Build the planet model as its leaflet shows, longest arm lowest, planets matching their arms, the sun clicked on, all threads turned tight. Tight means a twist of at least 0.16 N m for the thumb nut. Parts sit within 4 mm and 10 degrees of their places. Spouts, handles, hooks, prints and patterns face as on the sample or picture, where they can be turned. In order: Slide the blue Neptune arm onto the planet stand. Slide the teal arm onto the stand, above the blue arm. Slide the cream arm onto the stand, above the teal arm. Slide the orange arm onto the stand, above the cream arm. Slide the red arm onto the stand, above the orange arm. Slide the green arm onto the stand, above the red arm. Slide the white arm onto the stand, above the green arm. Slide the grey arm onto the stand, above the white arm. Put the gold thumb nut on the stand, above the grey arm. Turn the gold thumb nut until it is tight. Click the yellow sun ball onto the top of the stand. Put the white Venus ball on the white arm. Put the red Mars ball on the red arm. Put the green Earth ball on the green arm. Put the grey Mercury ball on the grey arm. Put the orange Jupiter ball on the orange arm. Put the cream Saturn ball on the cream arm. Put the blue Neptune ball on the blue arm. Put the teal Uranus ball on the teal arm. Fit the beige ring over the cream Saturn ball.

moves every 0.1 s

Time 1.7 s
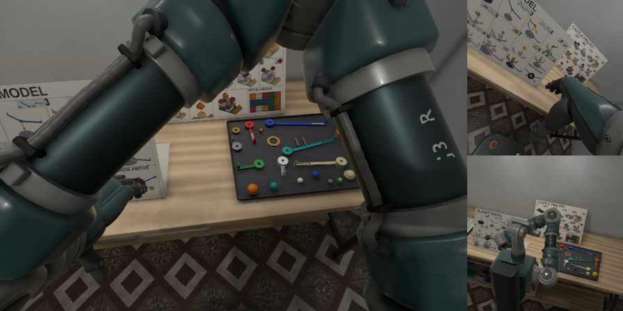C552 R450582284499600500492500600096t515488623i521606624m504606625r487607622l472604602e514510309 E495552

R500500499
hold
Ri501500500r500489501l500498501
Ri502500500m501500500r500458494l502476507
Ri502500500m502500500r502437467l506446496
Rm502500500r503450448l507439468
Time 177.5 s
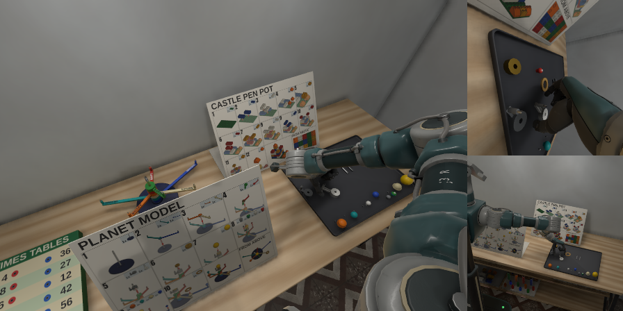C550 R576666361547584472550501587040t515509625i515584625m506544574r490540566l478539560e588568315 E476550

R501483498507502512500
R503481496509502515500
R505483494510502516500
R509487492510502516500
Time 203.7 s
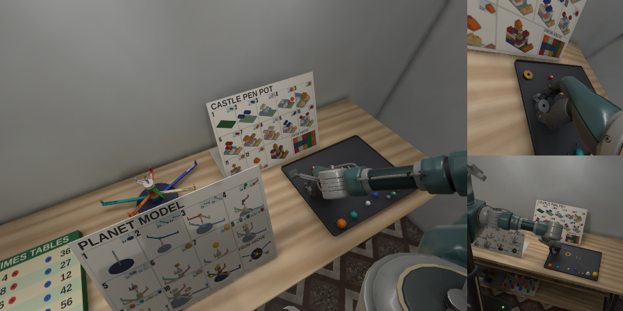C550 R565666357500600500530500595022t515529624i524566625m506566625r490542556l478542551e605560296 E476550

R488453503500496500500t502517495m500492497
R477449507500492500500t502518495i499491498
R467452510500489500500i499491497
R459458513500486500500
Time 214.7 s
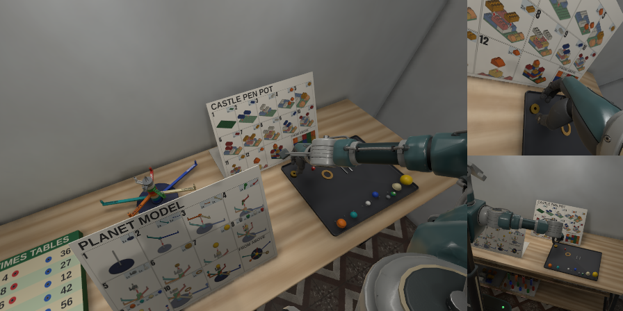C550 R553659376499600500501500600031t515524625i524570625m507569626r490540566l479539559e601561303 E476550

hold
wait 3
R499506499
R499513499
R499519499
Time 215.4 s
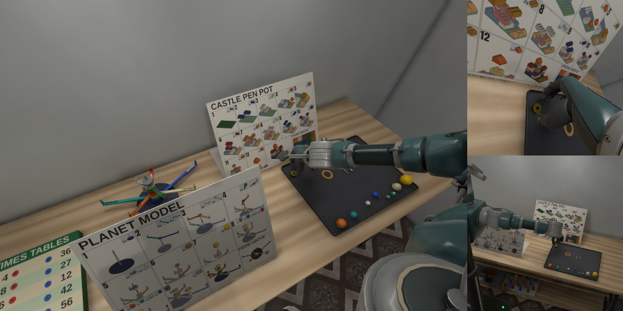C550 R553662376499600500501500600031t515524625i524570625m507569626r490540566l479539559e600563304 E476550

R500519499
R499516499
R500511499
R499506499
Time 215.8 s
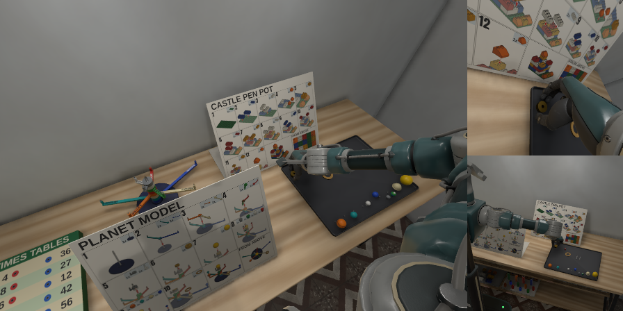C550 R553669376499600500501500600031t515524625i524570625m507569626r490540566l479539559e597565306 E476550

hold
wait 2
Rt500506500i500495500m500494500
hold
Rt500506500i500494500m500494500
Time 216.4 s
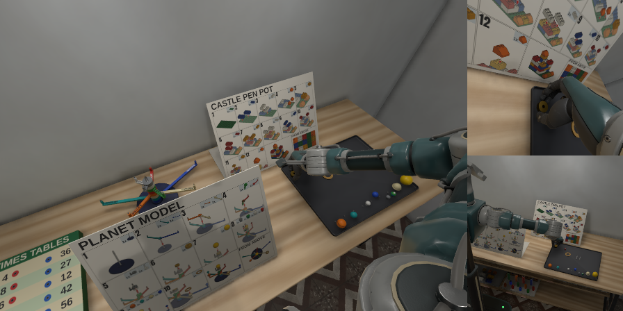C550 R552669376499600500501500600023t515528625i524566626m507566626r490540566l479539559e597566306 E476550

Rt500501500i500494500m500498500
Ri500494500m500499499
Rt500505498i499498499m499496498
Rt501512497i499498499m499494498r500500499l500500499
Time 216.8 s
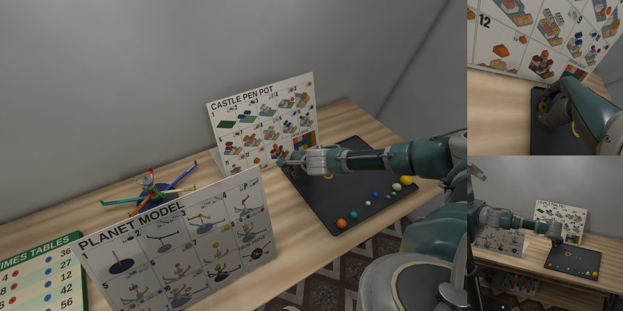C550 R552669376499600500501500600021t515527625i524562626m507564626r490540566l479539559e597566306 E476550

Rt502514496i499497498m500494498r500500497l501500497
Rt501513497m500494498
Ri499495499r500500497l501500497
Rt500511498r500500497l500500498
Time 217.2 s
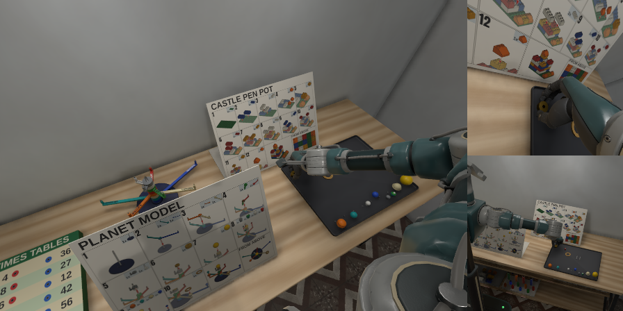C550 R552669376499600500501500600019t515529624i524563625m506564626r490540563l479540556e597566306 E476550

Rt500511497i499495499l500500498
Rr500500497l500500498
hold
Rr500501497l500501498
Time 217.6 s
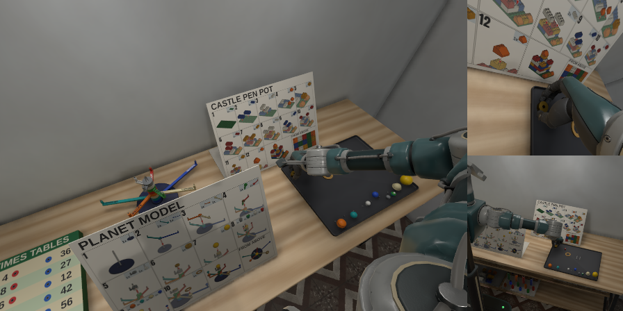C550 R552669376499600500501500600019t515529624i524562626m506564626r491540559l479540554e597566306 E476550

R500494499
R499485499
R497472498500499500500r499501499l500501498
R493458497500497500500
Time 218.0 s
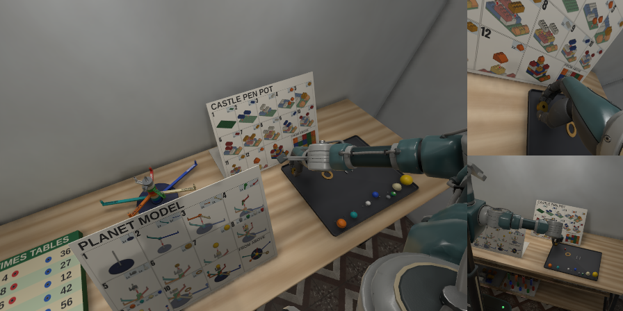C550 R552662376499600500500500600019t515529624i524562626m506564626r490541557l478541551e599564304 E476550

R486450496500494500500
R476449494500489500500t500512497i499495498r500501499
R466455492500485500500t500513496m500493497
R460461490500481500500t500515496i499494498m500492497r500502499
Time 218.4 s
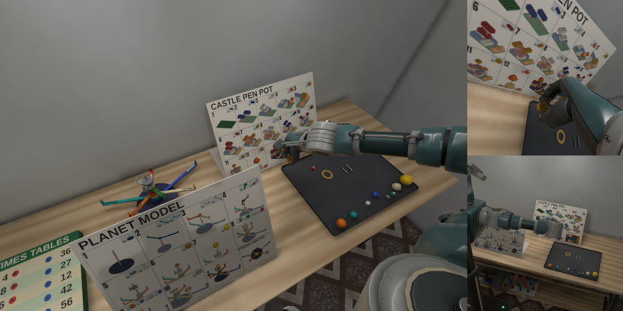C550 R542643374500600500484499599019t515530624i524562625m506564626r490542556l478541551e603558300 E476550

R457469489500480500500
R456474489500479500500e495495509
R456479489499479500500e491496513
R456481489500479500500e490496514
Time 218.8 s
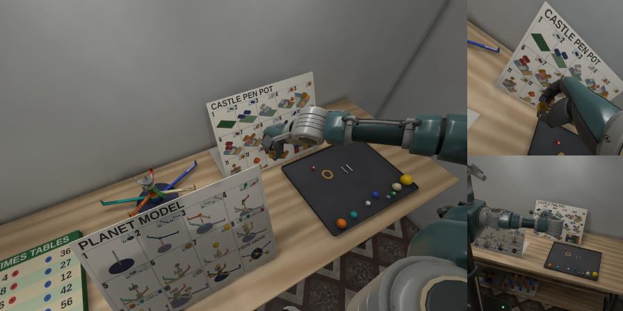C550 R525632370500600500457500590019t515530624i524562625m507564626r490543556l478541551e601556303 E476550

R456485488500480500500e487499516
R456487488500480501500e486498517
R456488489499480501500e484496519
R457489489500479500500
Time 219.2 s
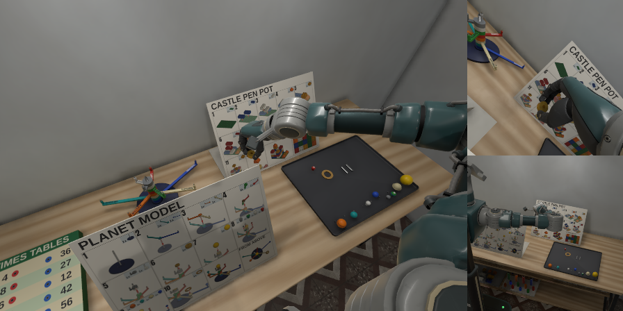C550 R507627366500600500434500575019t515530624i524562625m507564626r490543556l478541551e595556310 E476550

R456489489500479500500
R456491488500479500500
R456491489500480501500
R457493489500480501500
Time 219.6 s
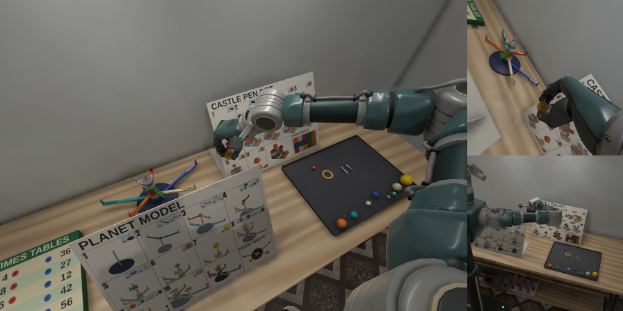C550 R490624362500600500415500553019t515530624i524562625m507564626r490543556l478541551e587555318 E476550

R457493489500480501500
R456494489500479500500e469497521
R456495488500479500500e467498520
R456495488500479500500e465499519
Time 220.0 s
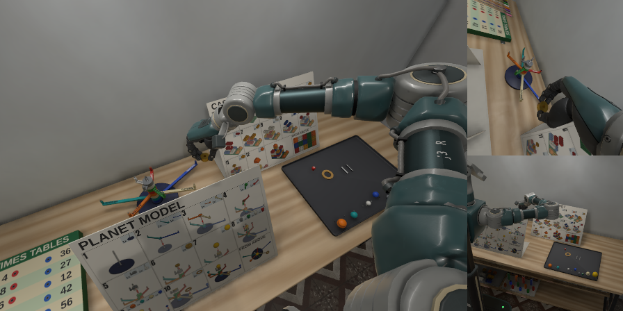C550 R473622357500600500404500526019t515530624i524562625m507564626r490543556l478541551e574554327 E476550

R457496488500480500500
R456496489500480500500
R456498489500480501500
R456498489500479501500
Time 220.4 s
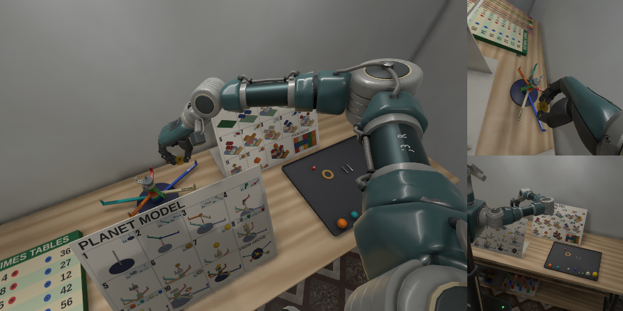C550 R456621354500600500400500499019t515530624i524562625m507564626r490543556l478541551e559555333 E476550

R457499489500479501500
R457499488500479500500e454508508
R458501489501480500500
R461502490501482500500
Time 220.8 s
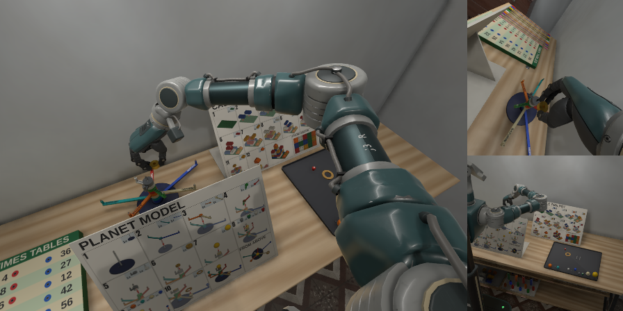C550 R439621349500600500404500471019t515530624i524562625m507564626r490543556l478541551e541559336 E476550

R469505491500486500500
R479507494500490500500
R489506496
R496504498501498501500
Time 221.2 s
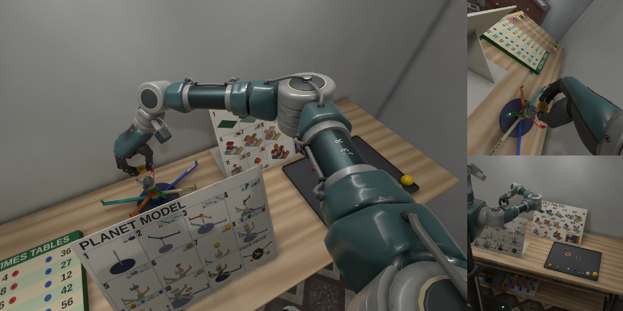C550 R432624348500600500409500459019t515530624i524562625m507564626r490543556l478541551e530563336 E476550

hold
hold
hold
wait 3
R500505499501500500500
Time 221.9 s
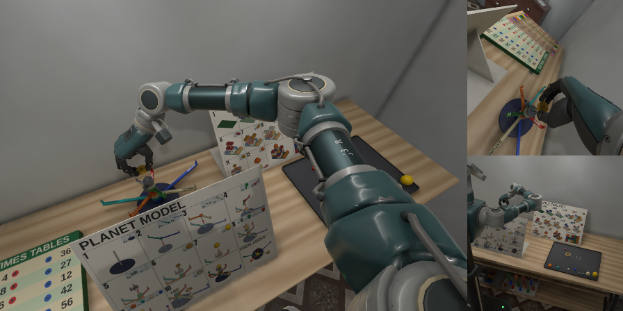C550 R431624348499600500409500459019t515530624i524562625m507564626r490543556l478541551e530564336 E476550

R500511499502500501500
R500516499502500502500
R500515498
R500513498501500501500
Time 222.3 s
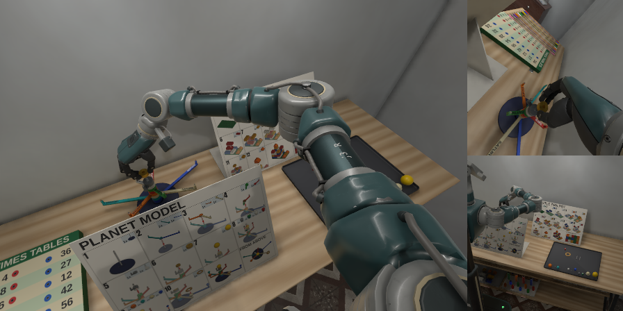C550 R431629348498600502409499459019t515530624i524562625m507564626r490543556l478541551e531567336 E476550

R500510498e497502500
R500509498e497501500
R499509499e497504499
R499509499
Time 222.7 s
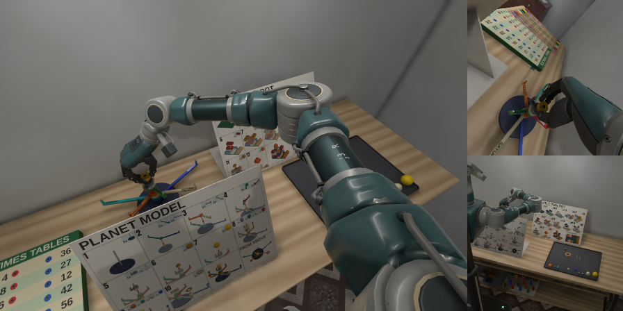C550 R431633348497600503409499459019t515530624i524562625m507564626r490543556l478541551e530568336 E476550

R500509499500502500500
R500505498500513500500e506495501
R500502499500526500500e511482503
R500502499500533500500
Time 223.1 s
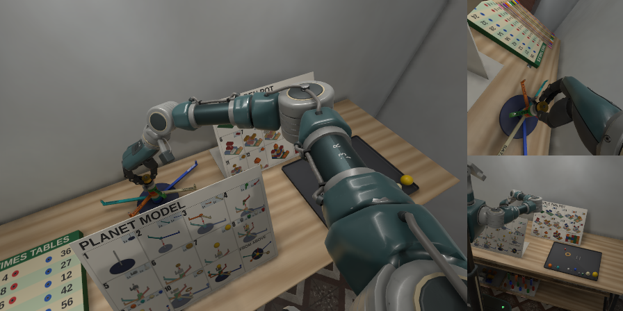C550 R431636348498600503403498475018t514530624i524562625m507564626r490543556l478541551e532566336 E476550

R501502499500533501500
R501502499500531501500e501480502
R501502499499530500500e505499500
R500502498499532500500e506522498
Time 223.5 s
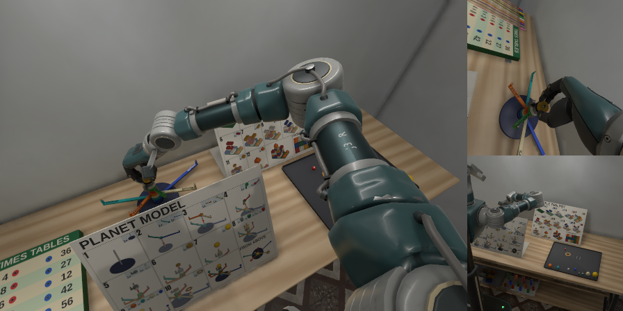C550 R431635348498600503401497517018t514530624i524562625m507565626r490543556l478541551e533558337 E476550

R500502498500539501500e508544494
R500501499500543501500
R501501500500532501500t503514496i499493498m499490497
hold
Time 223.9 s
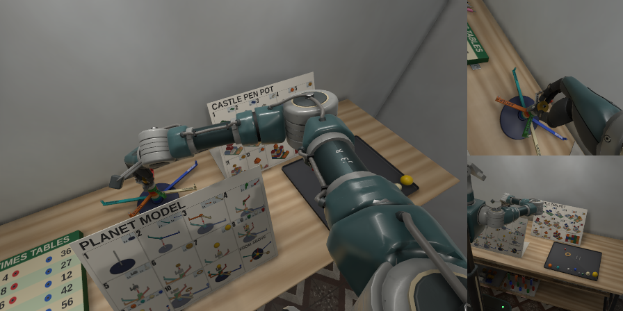C550 R431636348497600502421496562018t514531624i524562625m506565626r490543556l478541551e534572335 E476550

R501501500501503500500
hold
hold
R501499499498500498500t500507498i499496499m500495498
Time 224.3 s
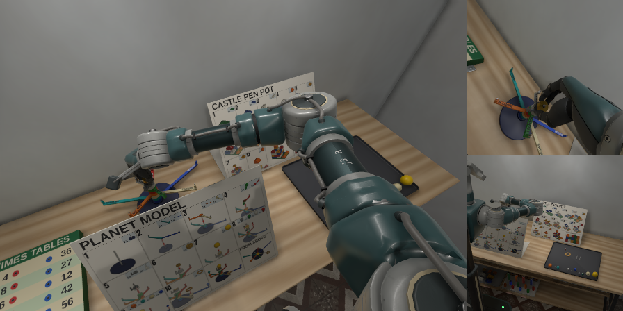C550 R431636348497600503423495564018t516531624i524562625m506565626r490543556l478541551e534572335 E476550

R500497500497500497500t499500500i500499500m500499500
R500497500t500499500i500501500m500501500
R500497499499498498500t500498500i500501500m500501500
R501498498500484499500t500498500i500502500m500502500
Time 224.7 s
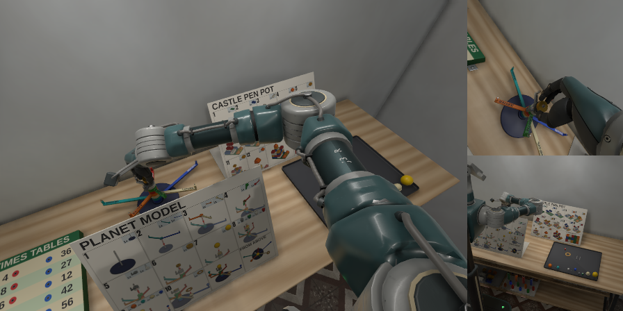C550 R431635348500600500422500563022t516529625i525565626m506567627r490543556l478541551e533571335 E476550

R501500498499468499500t500497500i500502500m500502500e506485503
R501500499499460500500t500495500i499506499m500505499r500498504l500500502
R499499500500462501500m500505499r500499503l500499503
R498499499500464501500t499497500m500503499r500498507l501498506
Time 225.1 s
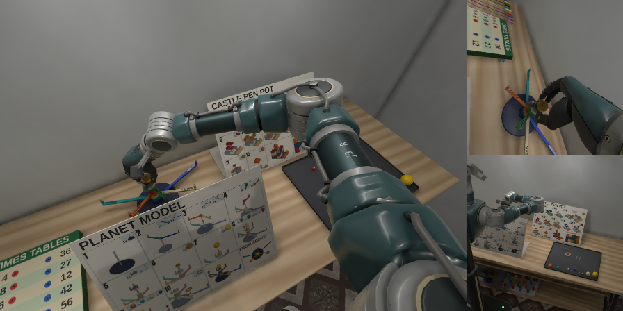C550 R431635348501600500402501522032t516524625i524570625m506572626r490542558l478541552e535566336 E476550

R499499499500463501500m500500499r500499504l500499503
R499499498500461500500m500498500r500500504e488522496
R499499498500461500500r500500502l500500502e483530493
R499499497499472501500r500500502
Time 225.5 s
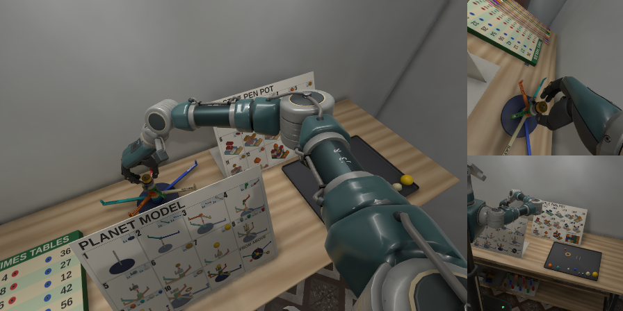C550 R431634348500600501404501471033t515523625i524571625m506571625r490541563l478540556e531573335 E476550

R500499498499486501500r500500502
Rr500499501l500500502
R500500498r500499501
Rr500499501
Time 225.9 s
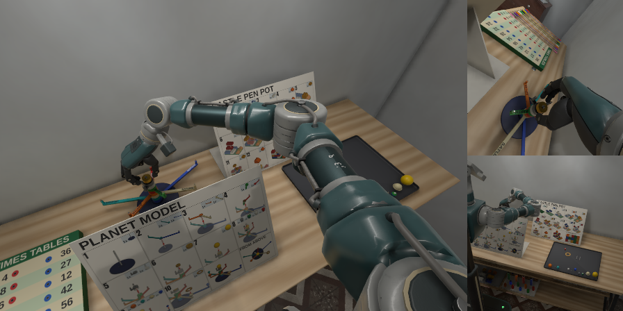C550 R432634348499600500408499460033t515523625i524571625m506571626r490540565l478540559e529575334 E476550

Rl501500501
hold
R499499499
R497499498
R495498498
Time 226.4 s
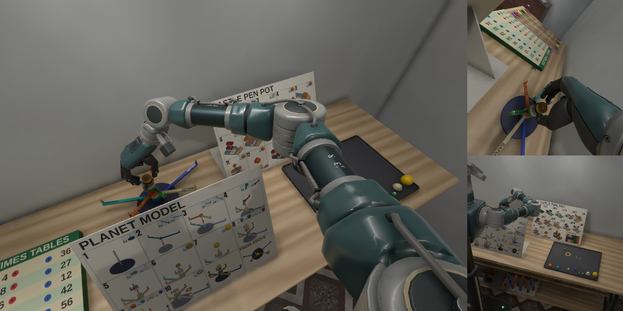C550 R431634348500600500408499460033t515523625i524571625m506571626r490540566l479540560e529575334 E476550

R493498496
R493498494
R496499490
R497500487
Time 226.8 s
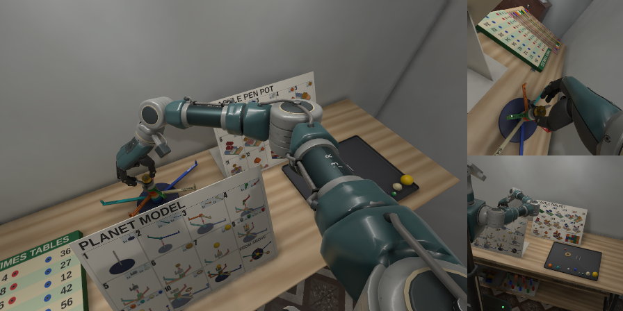C550 R429634346500600500408500460037t514519625i524571625m506571626r490540566l479540560e527575334 E476550

R494500487t501505499
R490501489t501506499
R487501493t501507499
R487501498t499507499
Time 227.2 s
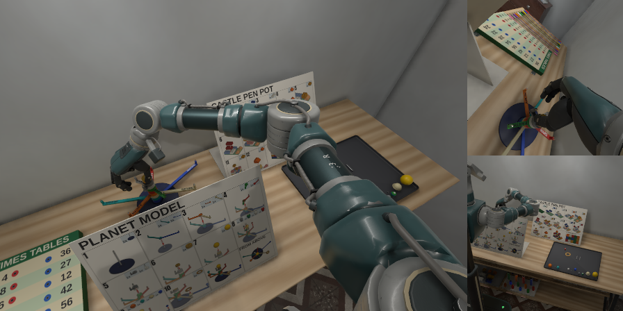C550 R426634343500600500408500460036t518520625i524571625m506571626r490540566l479540560e525575334 E476550

R488501504t497507499
R491501509501500500500t495505499
R495501511t495501500
R500500511t496499500
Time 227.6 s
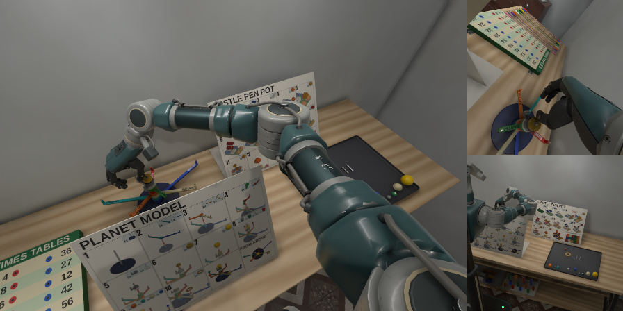C550 R423634345500600500408500460027t516529623i524571625m506571626r490540566l479540560e521576333 E476550

R505500510t497497501
R509500508t497494501
R512501504t499492502
R513501498t501491502
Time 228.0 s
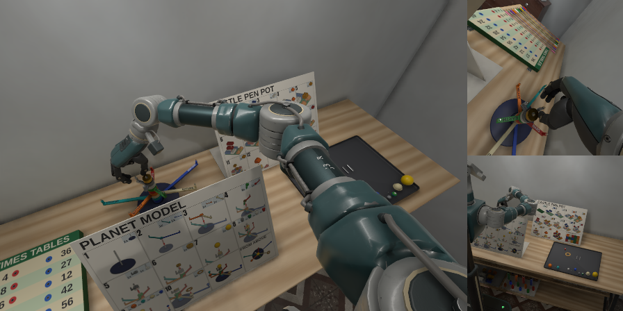C550 R425634349500600500408500460028t511528623i524571625m506571626r490540566l479540560e523576333 E476550

R512501493t503491502
R509501489t504493501e510497502
R505502486t505495501
R500501485t505498500
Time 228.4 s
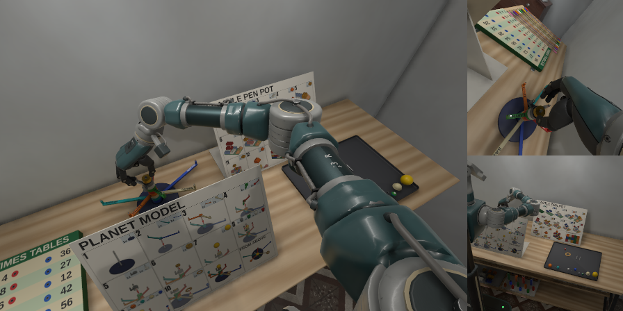C550 R429634346500600501408500460038t513518625i524571625m506571626r490540566l479540560e527575334 E476550

R495501486t504501500
R491500490t503504499
R488500494t501505499
R486500498t499506499
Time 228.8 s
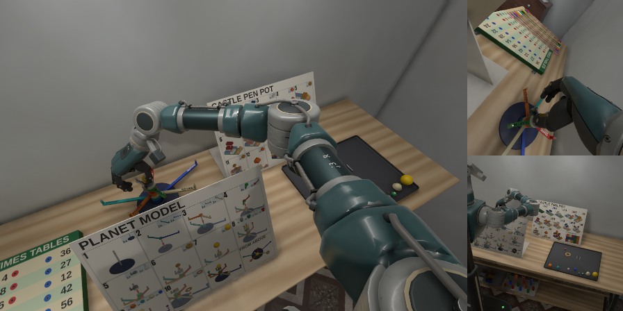C550 R426634343500600500408500460038t519518625i524571625m506571626r490540566l479540560e525575334 E476550

R487499503t497506499
R490500508t495505500
R495500513t492504500
R500500514t492500500
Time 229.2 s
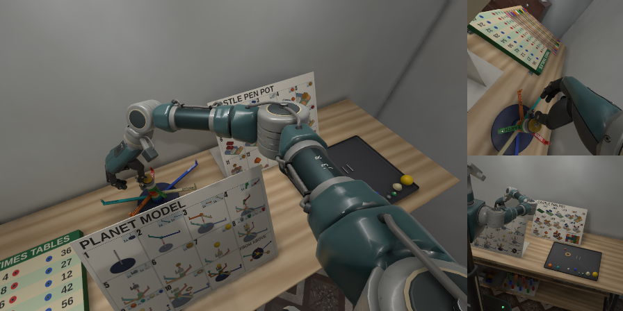C550 R422634345500600500408500460029t518527624i524571625m506571626r490540566l479540560e521576333 E476550

R505500512t494497500
R510500509t495494501
R513500504t498492501
R514500499t500492501
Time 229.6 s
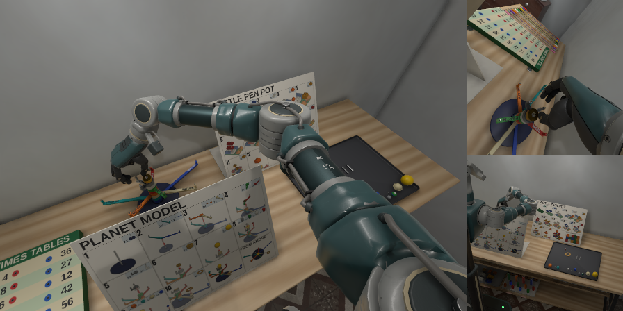C550 R425634349500600500408500460029t510527623i524571625m506571626r490540566l479540560e523576333 E476550

R512501494t502492501
R509501490t504494501
R505501487t505496501
R500501486t505498501e503498501
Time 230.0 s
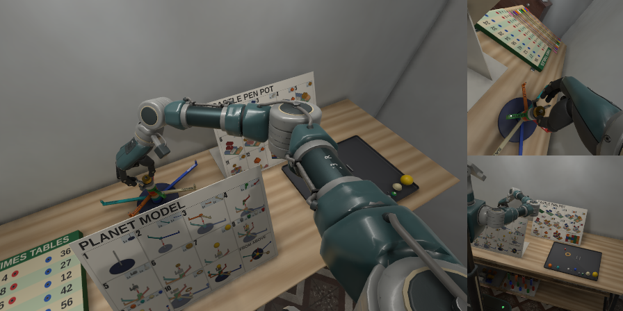C550 R429634346500600501408500460037t512519624i524571625m506571626r490540566l479540560e527576334 E476550

R495501486t504501501
R490500490t503503500
R488500493t502505500
R487500498t500507499
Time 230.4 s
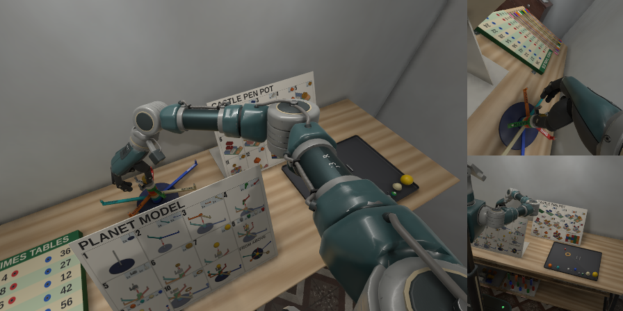C550 R426634343500600500408500460039t519517625i524571625m506571626r490540566l479540560e525575334 E476550

R488500504t498507499
R490500509t495506499
R494500513t493504499
R500500513t492500500
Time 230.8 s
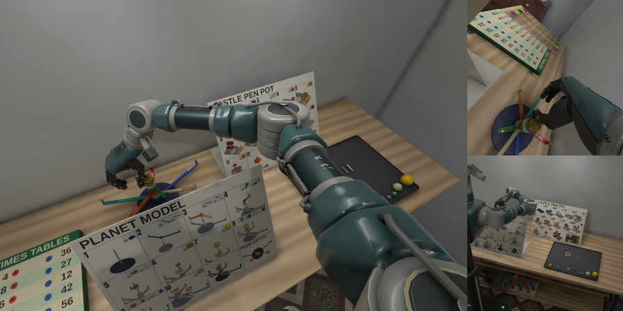C550 R422634345500600500408500460029t518527624i524571625m506571626r490540566l479540560e521576333 E476550

R505500511t494498500
R510501509t495495501
R513501505t497492501
R513501499t500491502
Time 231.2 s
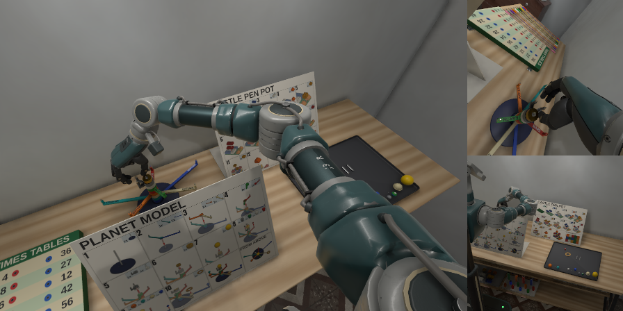C550 R425634349500600500408500460028t511528623i524571625m506571626r490540566l479540560e523576333 E476550

R512500493t502492502
R510499492t504494501
R508495494t505496501
R506492498t505498500
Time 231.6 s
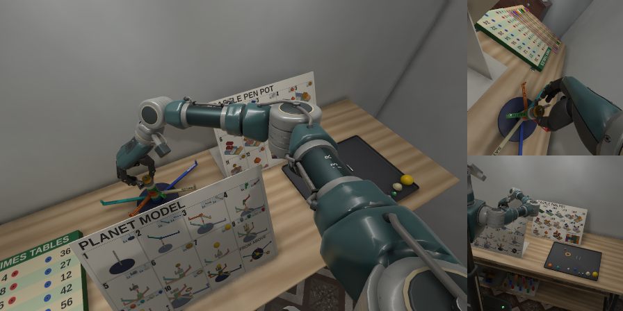C550 R429634347500600500408500460036t513520625i524572625m506571626r490540566l479540560e527576334 E476550

R506490502t503502500i500499501e506493502
R506492502t501503500
Ri500499500
Rt500502500
